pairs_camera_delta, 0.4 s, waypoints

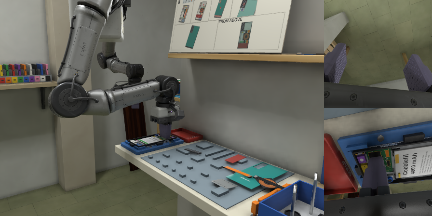R 11 94 944, -1 98 21, -80 12 -59, 0. L -140 -20 1380, -1 98 20, -11 -20 97, 94. Base. Camera 314, 1 -98 -21

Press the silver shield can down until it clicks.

R: position x=-1 y=+7 z=+2 rotation rx=-0.1 ry=+0.0 rz=+0.0 grip=+1 | L: position x=+0 y=+0 z=+1 rotation rx=+0.1 ry=+0.0 rz=+0.0 | base forward=+0 left=+0 turn_left=+0.0
